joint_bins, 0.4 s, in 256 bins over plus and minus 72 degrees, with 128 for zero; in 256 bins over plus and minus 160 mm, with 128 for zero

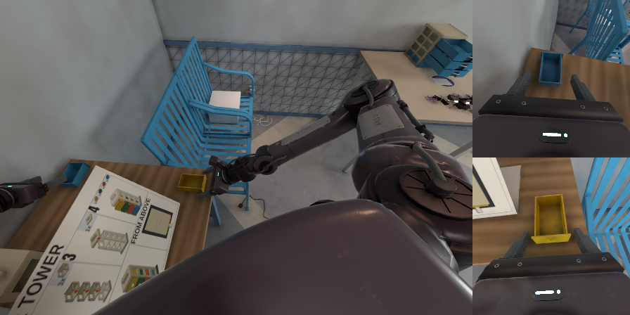R joints 74 53 -125 111 4 -11 -113, 445 -62 24, 42 64 -64, 84 -54 0, 88. L joints 87 61 -124 68 -3 19 -91, 675 412 94, 69 -34 -64, -44 -90 0, 78. Torso joints 752. Base. Camera 119 -32 651, 49 -27 -83, -47 -88 0

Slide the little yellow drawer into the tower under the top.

128 128 128 128 128 128 128 112 128 128 128 128 128 128 128 182 128 128 128 128
